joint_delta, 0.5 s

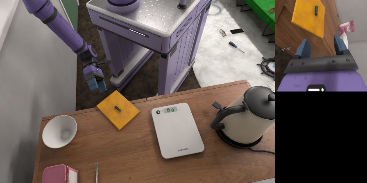R joints 8 65 16 128 -46 -65 92, 722 134 44, 53 77 -35, 50 6 87, 70. Camera 963 590 713, -41 -36 -84, -57 82 -7

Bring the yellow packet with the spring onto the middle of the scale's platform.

R515571458421284407436500
